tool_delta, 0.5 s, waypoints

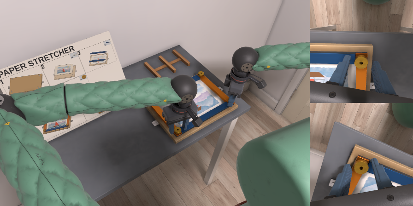R 316 792 696, 0 100 0, -34 0 -94, 39. L 90 785 547, 0 100 0, -93 0 -36, 42. Base. Camera 1640, 1 76 65, 100 -1 0

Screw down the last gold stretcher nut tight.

R500500500500500500500 L499500506500500374500 B500500500
